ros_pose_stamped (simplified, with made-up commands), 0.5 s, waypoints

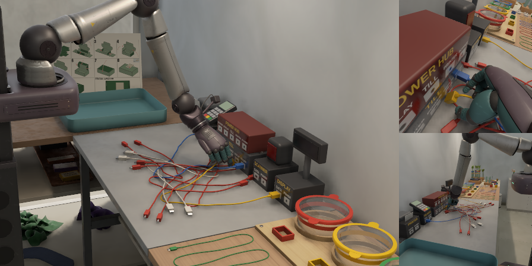R 620 -105 26, 42 5 -91, 12 -99 0, 17, tips 15 24 125, 15 70 125, 7 43 74, -10 40 66, -21 39 60. Base. Camera -226 -1654 799, 41 84 -36, 91 -42 4
pose: {position: {x: 0.6198, y: -0.1053, z: 0.0258}, orientation: {x: -0.975, y: -0.058, z: -0.215, w: 0.011}}
gripper: {position: 0.0175}
thumb: {thumb_x: 0.0147, thumb_y: 0.0240, thumb_z: 0.1249}
index: {index_x: 0.0150, index_y: 0.0696, index_z: 0.1255}
middle: {middle_x: 0.0066, middle_y: 0.0433, middle_z: 0.0737}
ring: {ring_x: -0.0097, ring_y: 0.0403, ring_z: 0.0661}
little: {little_x: -0.0212, little_y: 0.0389, little_z: 0.0597}
base: {forward: 0.0000, left: 0.0000, turn_left: 0.000}

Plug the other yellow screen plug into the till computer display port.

pose: {position: {x: 0.6378, y: -0.1029, z: 0.0324}, orientation: {x: -0.974, y: -0.079, z: -0.213, w: 0.015}}
gripper: {position: 0.0173}
thumb: {thumb_x: 0.0148, thumb_y: 0.0243, thumb_z: 0.1248}
index: {index_x: 0.0149, index_y: 0.0698, index_z: 0.1255}
middle: {middle_x: 0.0065, middle_y: 0.0434, middle_z: 0.0731}
ring: {ring_x: -0.0098, ring_y: 0.0404, ring_z: 0.0653}
little: {little_x: -0.0206, little_y: 0.0391, little_z: 0.0599}
